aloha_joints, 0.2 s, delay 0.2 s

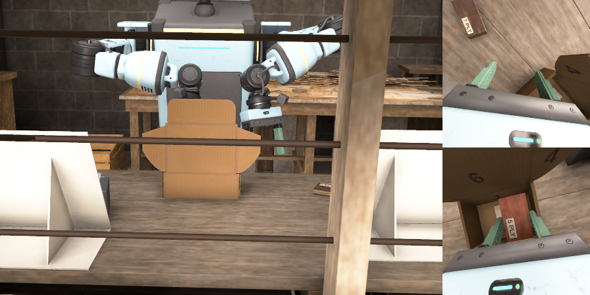R joints 107 19 -99 107 -124 83 -86, 506 -35 118, 49 -3 -87, -3 -100 1, 54. L joints 125 32 -120 105 78 -72 108, 521 192 114, 28 19 -94, 55 -84 0, 81. Torso joints 469. Base. Camera 1903 64 491, -97 0 -26, 0 100 1
[2.177, 0.557, -2.088, 1.841, 1.367, -1.254, 1.893, 0.73, 1.871, 0.329, -1.729, 1.866, -2.158, 1.452, -1.499, 0.49, 0.469, 0.000, 0.000, 0.000]

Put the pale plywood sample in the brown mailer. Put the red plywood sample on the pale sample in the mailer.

[2.157, 0.751, -2.156, 1.773, 1.346, -1.272, 1.994, 0.73, 1.764, 0.177, -1.790, 1.661, -2.255, 1.368, -1.485, 0.39, 0.468, 0.000, 0.000, 0.000]
